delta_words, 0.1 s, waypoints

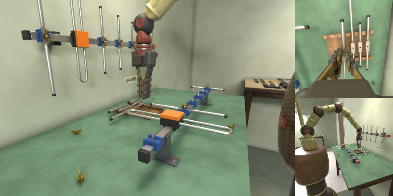R -17 159 676, -1 100 1, -84 -1 55, 13. Base. Camera 246, 0 26 97, 100 0 0

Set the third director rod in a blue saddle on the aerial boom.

R right 24 up 22 near 1 cw 8 close 4 B501501500
